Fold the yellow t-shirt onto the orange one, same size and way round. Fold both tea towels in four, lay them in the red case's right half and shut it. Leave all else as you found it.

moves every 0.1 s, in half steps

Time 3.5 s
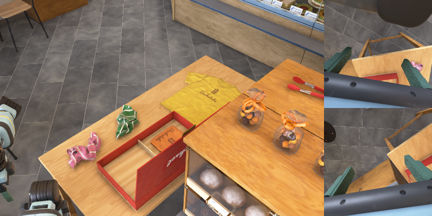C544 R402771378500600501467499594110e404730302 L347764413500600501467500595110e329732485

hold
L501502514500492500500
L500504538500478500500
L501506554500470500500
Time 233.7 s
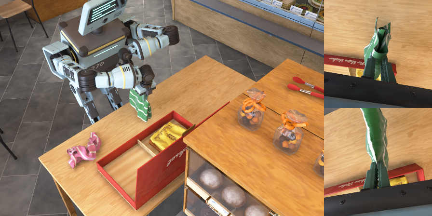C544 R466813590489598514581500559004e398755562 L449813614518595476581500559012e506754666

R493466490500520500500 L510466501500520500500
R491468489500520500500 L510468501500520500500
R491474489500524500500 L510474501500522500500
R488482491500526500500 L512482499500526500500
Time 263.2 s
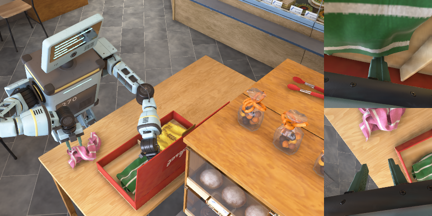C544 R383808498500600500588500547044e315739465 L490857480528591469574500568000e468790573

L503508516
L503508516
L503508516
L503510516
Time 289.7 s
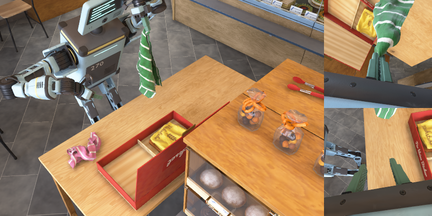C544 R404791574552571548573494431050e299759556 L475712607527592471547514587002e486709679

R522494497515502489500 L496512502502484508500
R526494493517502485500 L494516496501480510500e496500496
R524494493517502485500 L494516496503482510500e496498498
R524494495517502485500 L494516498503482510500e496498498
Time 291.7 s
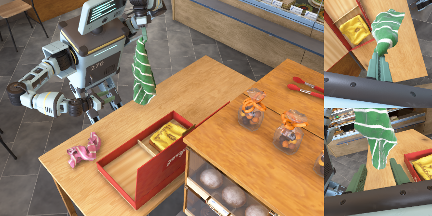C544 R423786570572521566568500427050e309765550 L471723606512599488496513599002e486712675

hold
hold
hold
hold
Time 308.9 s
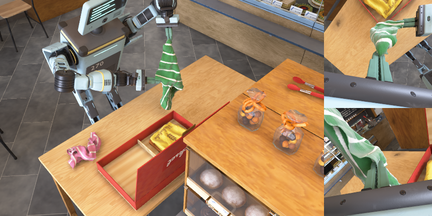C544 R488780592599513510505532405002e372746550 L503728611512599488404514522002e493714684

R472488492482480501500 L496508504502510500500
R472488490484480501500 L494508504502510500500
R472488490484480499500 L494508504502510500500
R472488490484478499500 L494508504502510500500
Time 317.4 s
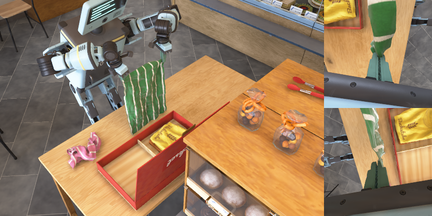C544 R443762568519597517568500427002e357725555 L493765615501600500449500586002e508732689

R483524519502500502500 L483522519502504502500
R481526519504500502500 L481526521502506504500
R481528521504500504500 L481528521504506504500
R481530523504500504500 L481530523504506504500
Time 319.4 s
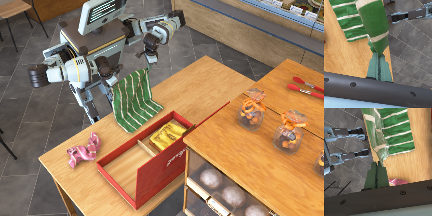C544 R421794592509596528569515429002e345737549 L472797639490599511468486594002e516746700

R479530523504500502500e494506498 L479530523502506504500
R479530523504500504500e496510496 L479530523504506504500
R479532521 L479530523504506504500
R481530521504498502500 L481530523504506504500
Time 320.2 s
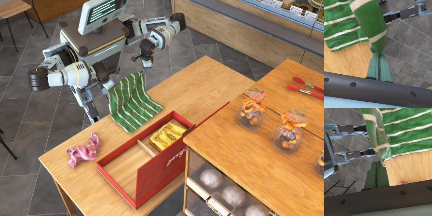C544 R413806601505594533568521430002e343741547 L463810648486598515475482595002e518753701

hold
hold
hold
hold
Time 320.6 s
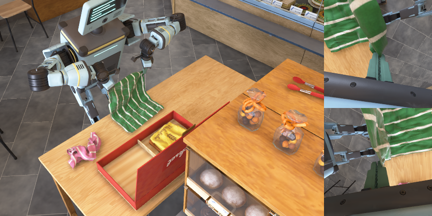C544 R413806601505594533568521430002e343741547 L463810648486598516475481595002e518753701

hold
hold
hold
hold
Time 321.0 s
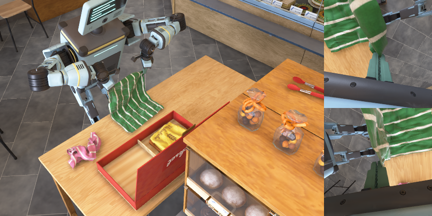C544 R413806601505594533568521430002e343741547 L463810648486598516475481595002e518753701

hold
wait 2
R506510494 L506508494502498500500
R511518487502500502500 L511518489502496500500
R513522485 L513522485502494500500
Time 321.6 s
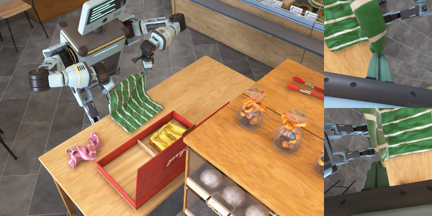C544 R414808599504594533568521430002e344742547 L464811647486598516474481595002e518754701

R515520485502500502500 L513520485502494500500
R515520485 L513520487502494500500
R513520485 L513520487502494500500
R513522485502498502500 L513520485502494500500
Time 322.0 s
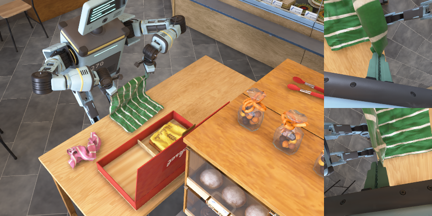C544 R417813596503594534568523430002e347745546 L467816643485597517469479593002e518756699

R515522483e512508497 L513522483502494500500
R515526483502500502500e516506499 L513524483504492500500
R517526481 L515524485504492500500
R517530481502500502500 L515528485504494500500
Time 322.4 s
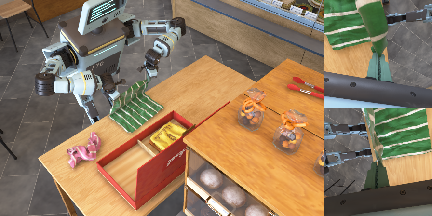C544 R421818592502594535568524431002e350747545 L470821640483597519465477590002e518759697

R519528479 L517528483502494500500
R519530479502500502500 L515528483502492500500
R517530479 L517526481504492500500
R517530479502500500500 L517528481504492500500
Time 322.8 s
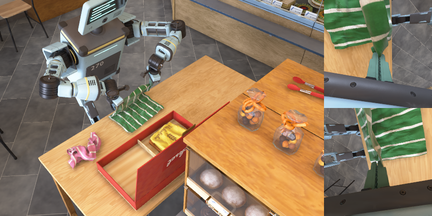C544 R425825588500593536568527431002e354751545 L474827636482596520460474588002e518762694

R519530479502500500500 L515528483502492500500
R519530481502498502500 L515528483502494500500e497508486
R517528481502498502500 L515528485504494502500
R515528483502500502500 L513526485504494500500
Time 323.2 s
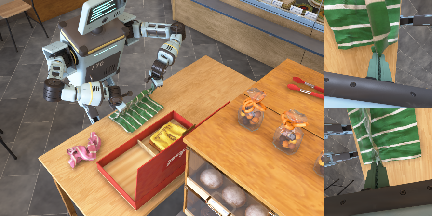C544 R429831584499593538568528433002e358756544 L477833632480596521456472585002e517765691

R513530483502500502500 L511528487504494500500
R513530485502500502500 L511528487502494500500
R513528487502500502500 L513526489502494500500
R513528487502500502500 L513526489502494500500
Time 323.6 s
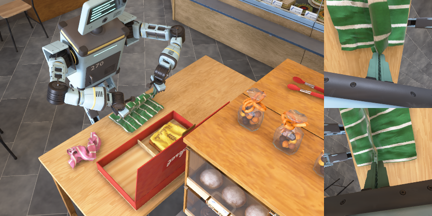C544 R432837580498592539568531433002e362760545 L480839630479595523452470582002e517768688

R513530485 L511526489504494500500
R513528485502500500500 L511526487504496500500
R513528485502500502500 L511526489504496500500
R513528487502500502500e522514505 L511528489504494500500
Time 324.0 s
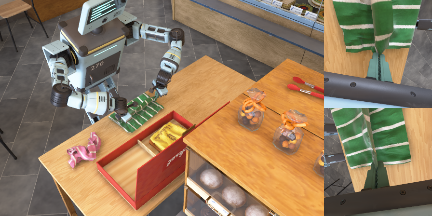C544 R434843577497591541567532433002e366765545 L482844627478594524450468580002e516772685

R513528489 L511526489502494500500
R511526487502500500500 L509524490502496500500
R509526488 L509522490502496500500
R509524488 L509520490502496500500
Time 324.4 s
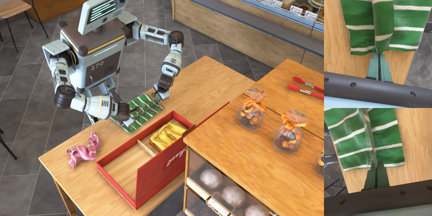C544 R437849575496591542567534434002e369769546 L484849625477594525447466578002e515775683

R511522491500498502500 L508522492502496500500
R509522490 L508522492
R509522490 L509520490500496500500
R509524488502500500500 L507520490502496500500
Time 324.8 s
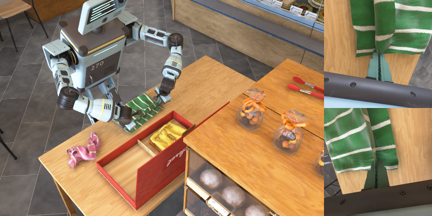C544 R439854572495590542567535435002e372772547 L486854623476594526445465575002e514777681

R509522488 L507520490
R506514494 L506512494
Le500494496
L500502500500498498500
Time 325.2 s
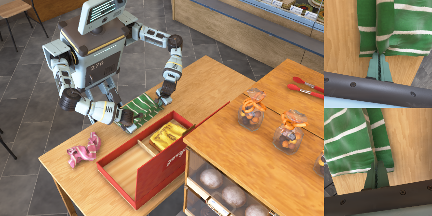C544 R441857571495590543567535435002e374775548 L487857622475593526444464575002e513778679

hold
hold
R500502500500500500510 L502502500500500500510
R500500500498502500507 L502502502498500498507
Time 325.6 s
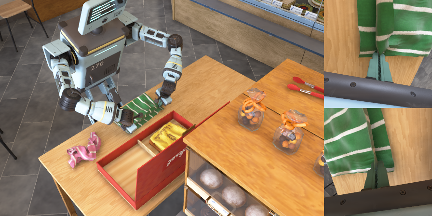C544 R441857571494590543567535435006e374775548 L487857621476593527443464574002e513778679

R500500500498502498510 L500502502496500498513
R500496500496500496500 L500500500496500498500
L500500500496500498500
hold
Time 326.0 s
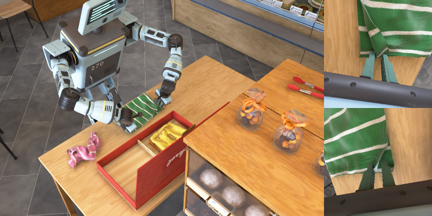C544 R441857571496591541567533434016e373774547 L487857622477594524443467575015e513778680

R500500500498502500500 L502500500498500498500
R502496496494502494500 L504496494494500494500
R507492490489502489500 L509494488489500489500
R509488488485502487500 L513492485485500487500
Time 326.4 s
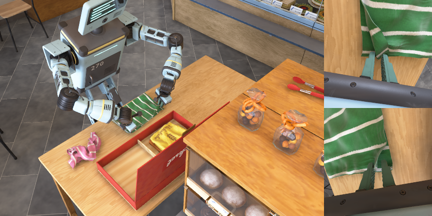C544 R441856570501593537568527432016e371772547 L488857620482596520442473577015e514777681

R511488489485502487500e492472498 L515492485485500485500
R513490489485504487500 L513492485485500485500
R511488487485504487503 L513490485485500487504
R507480490487502487500 L513482487487504489500
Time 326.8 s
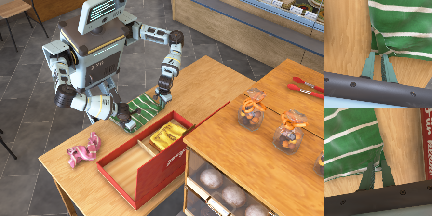C544 R444854568510596526568512428019e369767546 L491855617492599509440488579019e515774683

R506466492489502489503 L513468489488508491503
R506464494490502491500 L509462488488512491500
R506464494490498491506 L507464490490514491505
R500470504492486496500 L494470500494520494500
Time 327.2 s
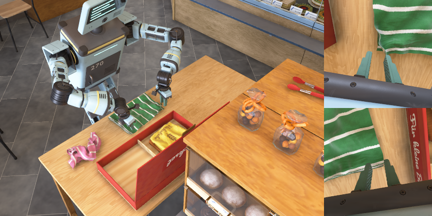C544 R445846566518597518568501427028e366761545 L493847615499600501446499584027e516769686

R491474516494474500506 L479476513498528496506e504478508
R487478521494468502500 L473476521498534498500e503478510
R485478521494466502505 L471476522500534498505
R487476521494466500500 L473476521500534498500
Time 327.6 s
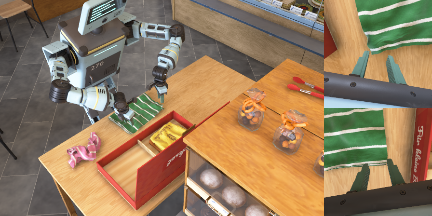C544 R442841570514598517582498443039e365758546 L488842618502600499466501594038e516765688

R485478521494466502506 L473476519500534498506
R487478519494466502500 L473476519500534498500
R487478521494466502505e504480504 L471478518500534498505
R487478521494466502500e502478504 L471478520500534498500
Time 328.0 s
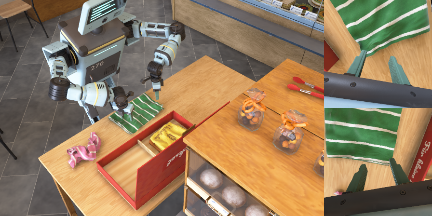C544 R439836574510598515594496467050e365754546 L482837622503600499492502600049e517762689

R487476521494468502506e502480504 L473476521500532498506
R487478519494468502500e502482504 L473476521500532498500
R487478519494466502505 L473476519498534498505
R487478519494466502500 L473476519498534498500
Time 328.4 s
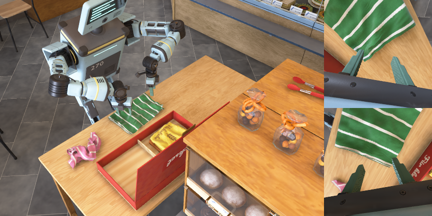C544 R436831579505599512600496491061e365750547 L476832627505600497517502598060e517759691

R487478519494468502506 L473478519500532498506e500482504
R487476519494468500500 L471476518500532498500e496480498
R489478519494468500505 L471478518500534498505e496482498
R487478519494466502500 L471478520500534498500
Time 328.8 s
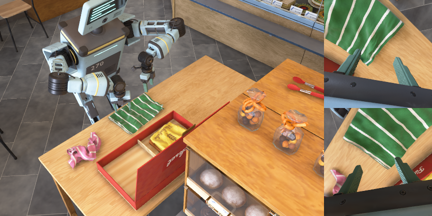C544 R433827583503600508599496516071e365747548 L470827631505600496541502591071e516755691

R489476519494466502506 L473476521500534498506
R487478521494466502500 L473478521500534498500
R487478521494466502505 L471476518500532498505
R487476519492468502500e504476508 L471476518500532498500
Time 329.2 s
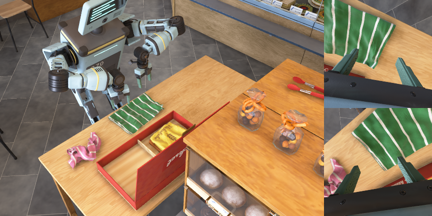C544 R431821587501600503591498541082e366744549 L464822635506600494562501578082e516752691

R489478517494470502500e507478510 L473478519500532498500
R493488512496480502500 L485488511500520498500
L496498504500506500500
hold
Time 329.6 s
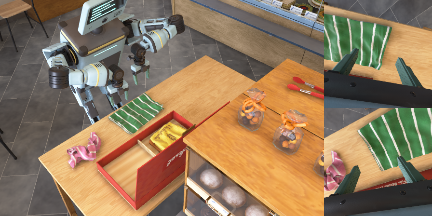C544 R429818590500600500584501554082e367741550 L460819637506600493574500568082e515750691

hold
R500500500
hold
R512508499502498500500 L494506496498500498500
R532522498502494500500 L483520487496498496500
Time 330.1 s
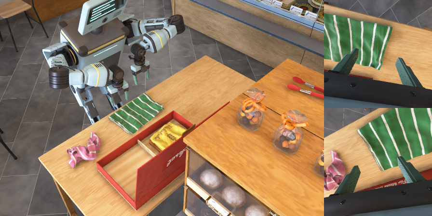C544 R429819590499600500584501554082e368741550 L460819637506600493573500568082e515751690

R548532497502490500500 L475532481494498496500
R552534497502490500500 L475534479492498496500
R550532497502490500500 L475532479492496494500e481510449
R550534499502490500500 L473532480492496494500e477510447
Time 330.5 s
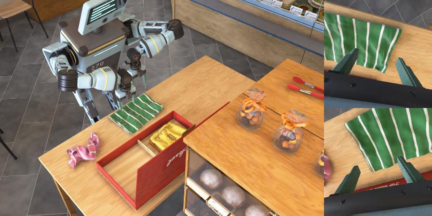C544 R441826589499600502580500561082e377747552 L455826633511599488572500569082e512753679

R550534499502490500500 L473534480492498494500
R552534497502490500500 L473534478492498494500
R552532497502490500500 L475532479490498495500
R552534497502490500500 L475534481492496496500
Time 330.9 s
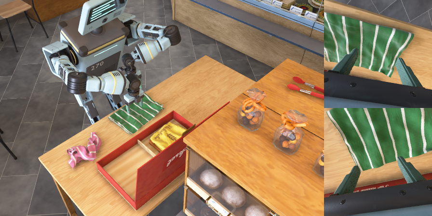C544 R452833589498600504575499566082e387754555 L449834628516597482571501571082e508758669

R550534499500490500500 L475532481492496494500
R544534500500490500500 L475532481492498494500
R536534502502492500500 L479534483494498496500
R530536506e529522520 L483536483e478522471
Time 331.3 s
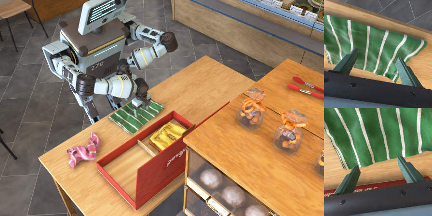C544 R461841589497600505570499571082e395761560 L444841624521595478569502572082e502764660

R524536509500498500500 L483536485
R517536513 L485536487
R513536513 L487536489
R511534511 L489534489
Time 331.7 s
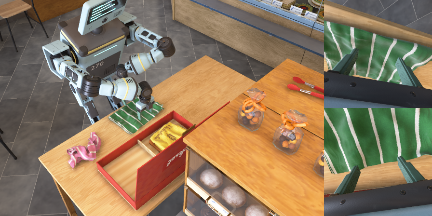C544 R466849592496600505569499572082e400766564 L440849621521595478569502572082e498769655

R510530509 L490530493
R506528506 L492526496
R504522504 L498522498
R502520502 L500520500e494508496
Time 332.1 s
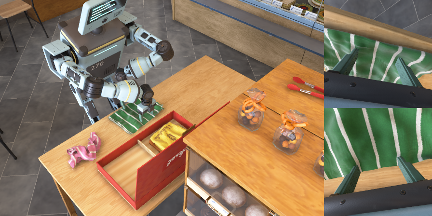C544 R467855593496600505569499572082e402770566 L439855620521595478569502572082e496774654

R500514500 L500516500
R500508500
hold
R500500500
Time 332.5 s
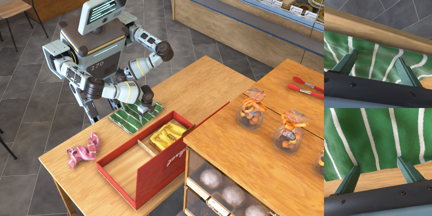C544 R467857593497600505569499572082e403771566 L439857620521595478569502572082e496774653

hold
R498502500 L500502500
R498504500 L500504500
R500508500 L500506498
R500508500 L502506498
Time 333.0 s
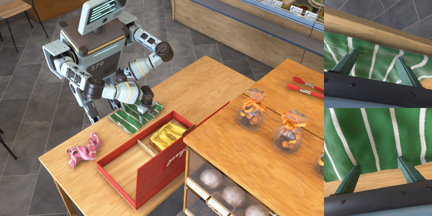C544 R467858593497600505569499572082e403772566 L439858619521595477569502572082e496775653

R500510500 L502506498
R500508500 L502506498
R500508500 L500508498
R500508500 L500508500
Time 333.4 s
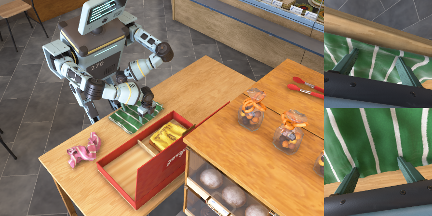C544 R467860593497600505569499572082e403773566 L439859619521595478569502572082e496776653

R500508500 L502506500
R500510500 L502508498
R500510500500500500492 L502508498500500500492
hold
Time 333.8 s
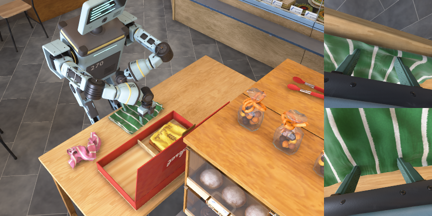C544 R467860593497600504569499572075e403773567 L440859619522595478569501572075e496776653

L500506498
R498508500
R498508500500500500493 L500506498498500502493
hold
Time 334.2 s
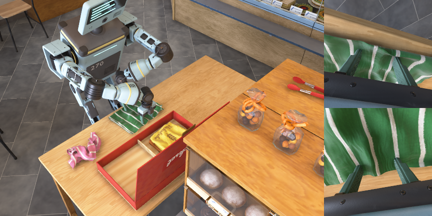C544 R467860593497600504569499572068e403773566 L440859619522595478569501572068e495776653

hold
hold
R500506498500500500492 L500506498498500502492
hold
R498508500
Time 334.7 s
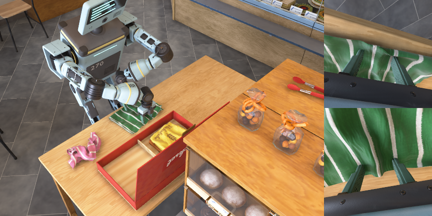C544 R467860593497600504569499572061e403773566 L440859619522595478569501572060e495776653

hold
R500508498502500502492 L500508498500500504492
hold
hold
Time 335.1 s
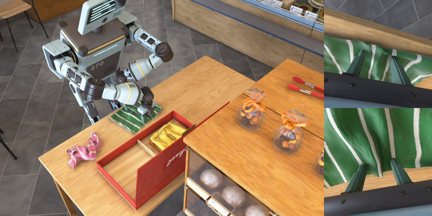C544 R467860593497600504569499572053e403773567 L440860619521595478569501572053e496776653

R498508500500500500500 L500506498
R498508500500500500492 L500506498498500502493
hold
hold
L500508498
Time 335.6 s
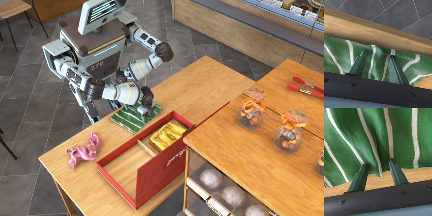C544 R467860593497600504569499572046e403773566 L440859619521595478570501572046e496776653

R500508498500500500492 L500508498500500502492
hold
L500506498
hold
R500510498500500500492 L500508498498500502492
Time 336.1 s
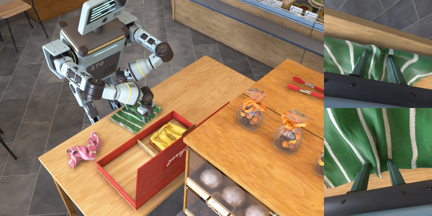C544 R467860593497600504569499572038e403773566 L440860619521595478570501572039e496776653

R500508498
R498508500
hold
R498508500502500502492 L500506498500500500492
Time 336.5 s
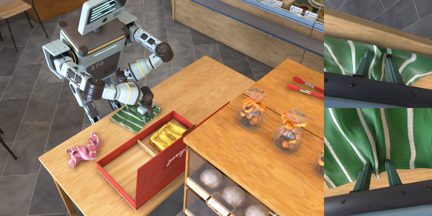C544 R467860593497600504569499572025e403773566 L440860619521595477570501572025e496776653

hold
hold
R500508498500500500500 L502508500
R500510498500500500492 L502508500500498502492
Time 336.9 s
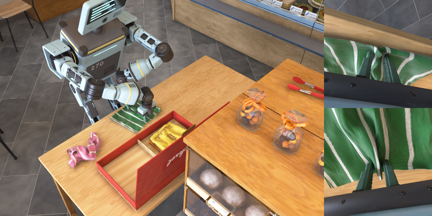C544 R467860593497600504569499572018e403773566 L440860619521595477570501572019e496776653

hold
R500508500
hold
R498508500500500500492 L500508498500500500491
R498510500500500500492 L500508498500500500491
